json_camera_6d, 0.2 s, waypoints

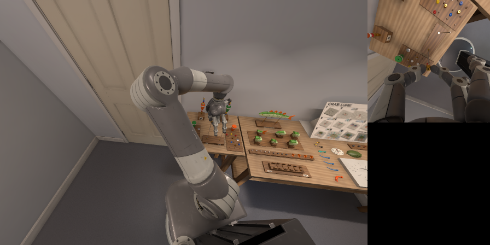R 189 -11 815, 0 64 77, 36 72 -59, 9, tips 0 -18 175, 30 100 174, 0 14 177, -30 100 174. Camera 867, 0 -64 -77
{"arm": {"position": [0.189, -0.011, 0.815], "rotation": [0.932, -0.281, 0.231, 0.363, 0.718, -0.593], "gripper": 0.009, "thumb": [0.000, -0.018, 0.175], "index": [0.030, 0.100, 0.174], "middle": [0.000, 0.014, 0.177], "ring": [-0.030, 0.100, 0.174]}}

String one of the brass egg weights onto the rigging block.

{"arm": {"position": [0.188, -0.006, 0.818], "rotation": [0.931, -0.280, 0.232, 0.364, 0.720, -0.591], "gripper": 0.000, "thumb": [0.000, -0.014, 0.174], "index": [0.030, 0.100, 0.174], "middle": [0.000, 0.008, 0.175], "ring": [-0.030, 0.099, 0.174]}}
